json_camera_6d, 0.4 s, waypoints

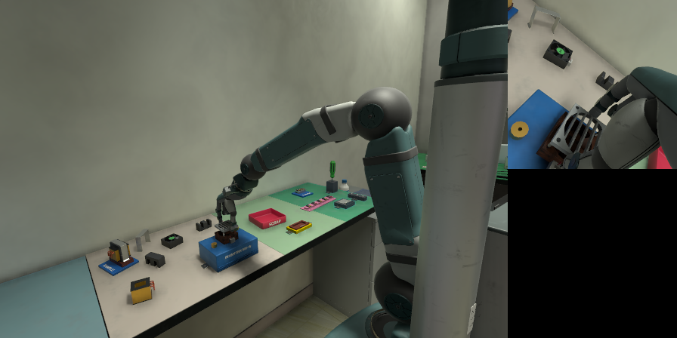R -91 179 835, -4 98 18, -62 -17 76, 33, tips 15 13 125, 15 80 125, 6 44 63. Camera 469, -5 -97 -22
{"arm": {"position": [-0.091, 0.179, 0.835], "rotation": [-0.781, 0.079, -0.619, -0.623, -0.167, 0.765], "gripper": 0.033, "thumb": [0.015, 0.013, 0.125], "index": [0.015, 0.080, 0.125], "middle": [0.006, 0.044, 0.063]}}

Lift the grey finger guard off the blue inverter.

{"arm": {"position": [-0.052, 0.167, 0.833], "rotation": [-0.773, 0.082, -0.629, -0.632, -0.168, 0.756], "gripper": 0.018, "thumb": [0.015, 0.028, 0.122], "index": [0.016, 0.066, 0.123], "middle": [0.006, 0.044, 0.063]}}
